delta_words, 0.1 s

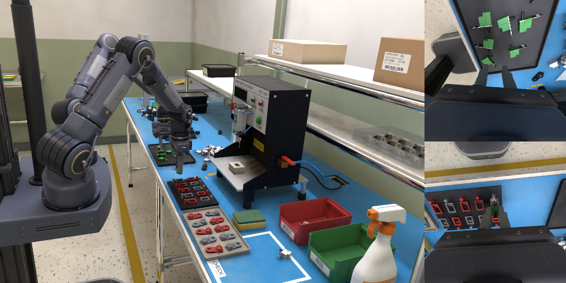R -104 548 1211, -1 100 2, -34 -2 94, 15. L -185 557 1442, 8 97 -23, 99 -6 10, 30. Base. Camera 622, 2 34 94, 100 -5 0

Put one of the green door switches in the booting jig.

R down 1 tipnear 1 close 15 L left 17 down 16 away 36 tipaway 11 cw 5 tipleft 3 open 1 B500500500
